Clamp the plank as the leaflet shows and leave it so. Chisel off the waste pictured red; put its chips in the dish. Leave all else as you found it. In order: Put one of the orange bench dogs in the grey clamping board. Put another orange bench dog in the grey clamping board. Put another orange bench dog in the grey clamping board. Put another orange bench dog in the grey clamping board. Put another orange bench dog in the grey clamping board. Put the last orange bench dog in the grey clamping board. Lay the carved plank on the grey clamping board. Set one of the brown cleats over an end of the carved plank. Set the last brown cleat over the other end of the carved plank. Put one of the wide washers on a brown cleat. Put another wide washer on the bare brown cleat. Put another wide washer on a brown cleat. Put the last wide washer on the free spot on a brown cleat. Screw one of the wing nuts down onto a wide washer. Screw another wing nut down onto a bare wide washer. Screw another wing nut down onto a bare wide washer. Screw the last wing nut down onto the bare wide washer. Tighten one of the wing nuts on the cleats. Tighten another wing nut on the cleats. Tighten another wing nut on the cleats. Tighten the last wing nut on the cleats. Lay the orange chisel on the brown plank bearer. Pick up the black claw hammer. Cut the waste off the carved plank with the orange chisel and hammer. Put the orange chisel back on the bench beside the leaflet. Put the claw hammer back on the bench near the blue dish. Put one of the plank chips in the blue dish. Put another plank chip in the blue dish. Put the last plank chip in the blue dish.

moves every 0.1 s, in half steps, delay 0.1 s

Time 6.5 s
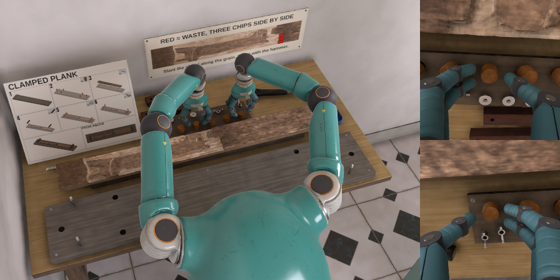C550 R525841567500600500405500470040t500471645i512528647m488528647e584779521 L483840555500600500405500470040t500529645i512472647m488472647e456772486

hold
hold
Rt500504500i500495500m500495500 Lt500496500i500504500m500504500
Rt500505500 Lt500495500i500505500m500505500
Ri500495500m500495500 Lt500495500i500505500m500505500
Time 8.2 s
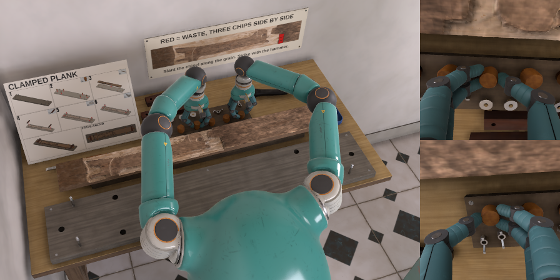C550 R524842567500600500405500470018t500481645i512517646m488515646e584779522 L483840555500600500405500470017t500518644i512484646m488483646e456772486

R498466499 L497452501
R498462499 L498444499
R500456500 L497426498
R501444498 L491412492
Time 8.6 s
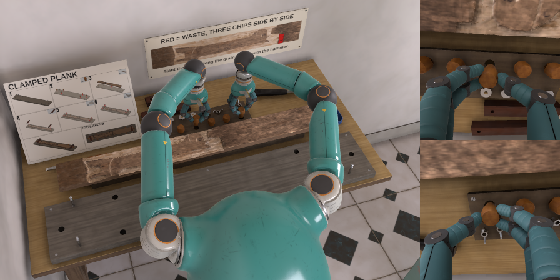C550 R524835567500600500405500470018t500481645i512517646m488516646e584775521 L483829555500600500405501470017t500518645i512484646m488483646e456766485

R508432496 L470426470
R516428491e510462490 L445454446e420432460
R536444483 L428478432
R557466473 L425494422
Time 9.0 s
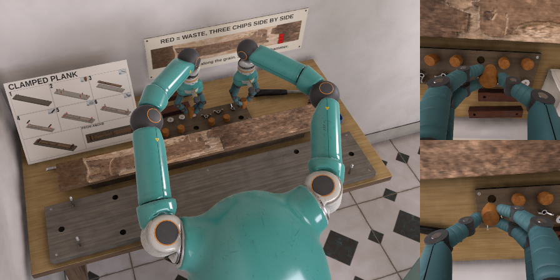C550 R527820566500600500405500470018t500481645i512517646m488516646e587769519 L474816547500600501405500470017t500518645i512484646m488483646e442753476

R572486469 L425500422
R577496465 L423500421
R577500465 L423500421
R577500465 L423500421
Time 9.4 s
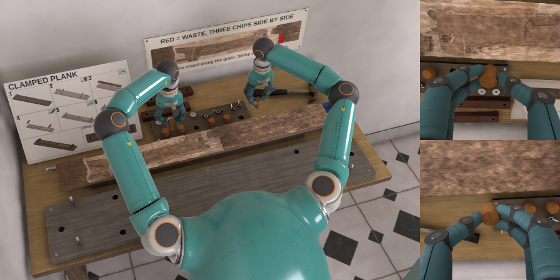C550 R542817559500600501405500470018t500481645i512517646m488516646e605768514 L458815530500600501405500470017t500518645i512484646m488483646e421747462

R577502465t500521490i500482493m500484493 L425500422e421502427
R577502465 L425500422e421514424
R579500466 L423500421e423526421
R577500465 L422500423e429530416
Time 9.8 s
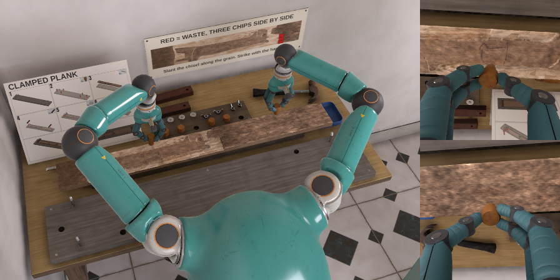C550 R559817551500600501405500470018t500481645i512517646m488515646e621768505 L441815513500600501405501470017t500518645i512484646m488483646e404749445

R577500465 L422500423e437534414
R577500465 L424498424e446536412
R580500465497500501500 L422498423
R577500465 L424500424
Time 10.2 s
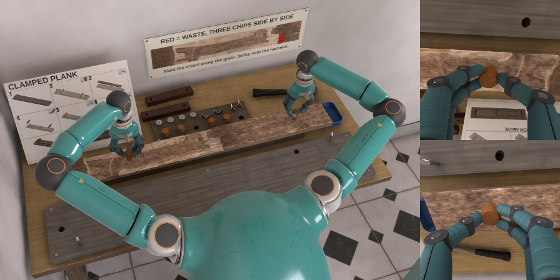C550 R576817544500600501405500470018t500482645i512517646m488516646e634768493 L424815496500600501405501470017t500518645i512484646m488483646e391757425

R577500465 L424500424
R577500465 L422500423
R577500465 L422498423
R577500465 L425500422m500524489
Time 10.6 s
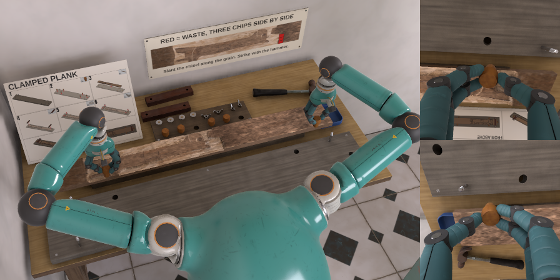C550 R593817536500600500405500470018t500482645i512517646m488516646e643769479 L407815479501600501405501470017t500518645i512484646m488483646e386766405

R577502465 L424500424
R577502465 L422500423
R577508465e525508435 L422500423e510528425
R573518467e522514440 L425504425
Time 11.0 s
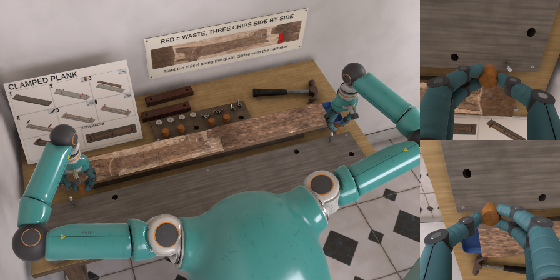C550 R610817529500600500405500470018t500482645i512517646m488516646e650769464 L390816462501600501405501470017t500518645i512484646m488483646e387774387

R555536477e514506451 L434524433
R533552486e507502468 L447548450
R516550494 L467558470
R506538499 L489552488
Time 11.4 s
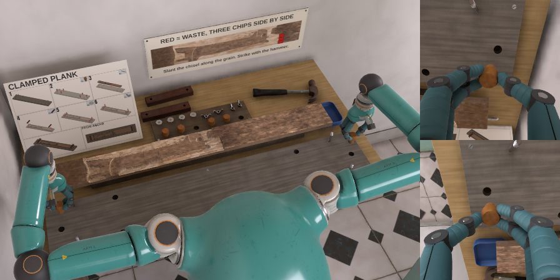C550 R620826524500600500405500470018t500482645i512517646m488516646e652771456 L377823449501600500405501470017t500518645i512484646m488483646e390778376

R500522500 L501530498
L500510500
hold
hold
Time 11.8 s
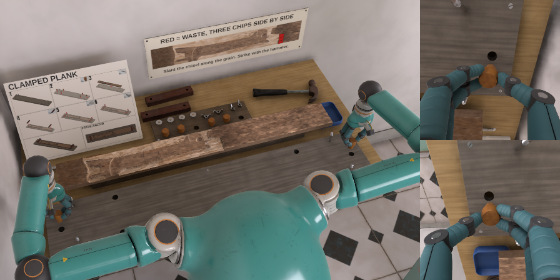C550 R620830524500600500405500470018t500482645i512517646m488516646e652770456 L376828449500600500405500470017t500518645i512484646m488483646e390778375

hold
R501502498 L501502498
R503504495 L502506494
R504506491 L501510491
R504506491 L503508492
R503506492 L503508492
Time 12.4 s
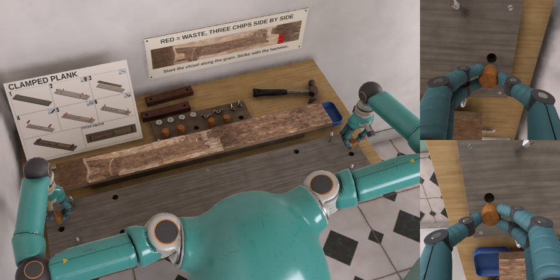C550 R621831523500600500405500470018t500482645i512517646m488516646e652771454 L376829447500600500405500470017t500518645i512484646m488483646e390779374

R503506492 L503508492
R503508492 L500508493
R504508493 L500508493
R502508497 L500510493
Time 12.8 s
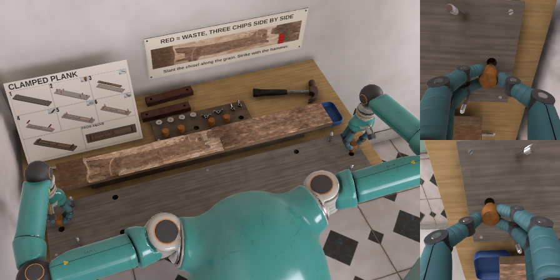C550 R621832521500600500405500470018t500482645i512517646m488516646e652771453 L377831446500600500405500470017t500518645i512484646m488483646e391779372

R501508498 L502510494
R501510498 L502510497
R501510498 L501510498
R500510500 L500510500
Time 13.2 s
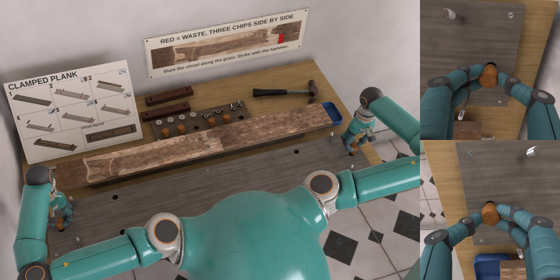C550 R622834521500600500405500470018t500482645i512517646m488516646e652770452 L377833445500600500405500470017t500518645i512484646m488483646e392780371

R500510500 L500512500
R500510500 L500512500
R500510500 L500512500
R500512500 L500512500
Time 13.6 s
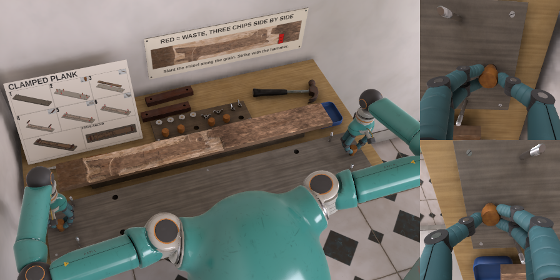C550 R622836521500600500405500470018t500482645i512517646m488516646e652770453 L377836445500600500405500470017t500518645i512484646m488483646e392779371

R500510500 L500510500
R500510500 L502510501e499508497
R500510500 L502512501
R500510500 L503514499
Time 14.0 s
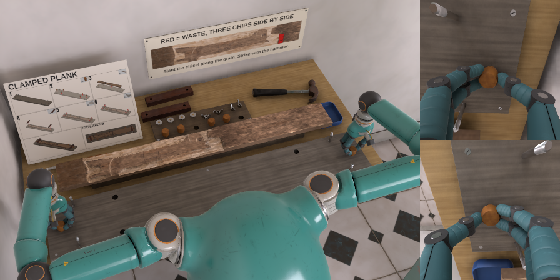C550 R622839521500600500405500470018t500482645i512517646m488516646e652770453 L377838445500600500405500470017t500518645i512484646m488483646e392780371

R500510500 L503514499
R500496500 L502496501
hold
hold
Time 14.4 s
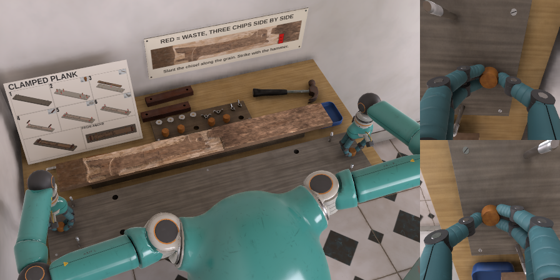C550 R622839521500600500405500470018t500482645i512517646m488516646e652770453 L377839445500600500405500470017t500518645i512484646m488483646e392780371

hold
hold
hold
R502502501 L504500501
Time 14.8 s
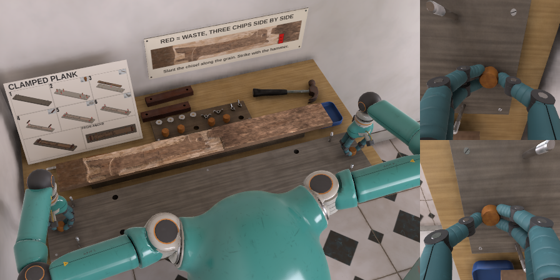C550 R622839521500600500405500470018t500482645i512517646m488516646e652770453 L377838445500600500405500470017t500518645i512484646m488483646e392780371

R502506501 L504504501
R500508500 L503508499
R500508500 L503512499t500472486i500520492
hold
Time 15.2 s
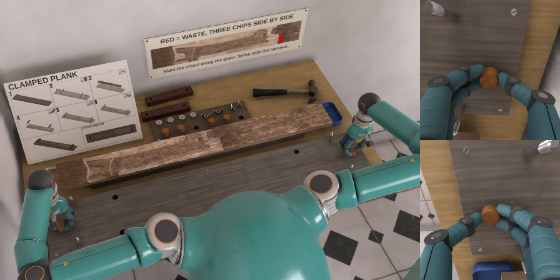C550 R622840521500600500405500470018t500482645i512517646m488516646e652770453 L377839445500600500405500470017t500518645i512485645m488483646e392780371

L504506501
Rt500520491m500483492
hold
hold
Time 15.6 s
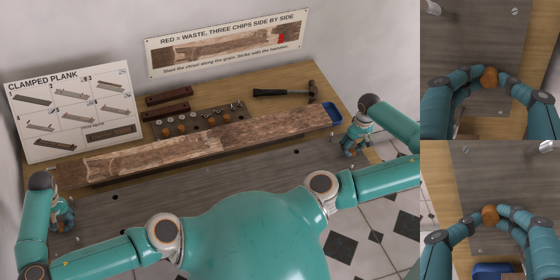C550 R622840521500600500405500470018t500482645i512517646m488515646e652770453 L377840445500600500405500470017t500519645i512485646m488484646e392780371

L500500500500500500500
hold
hold
hold
L500500500
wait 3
Rt500515494i500487495m500488495 Lt500479491i500514495m500517494
R500502500t500504499i500496499m500496499 Lt500494498i500504499m500505499
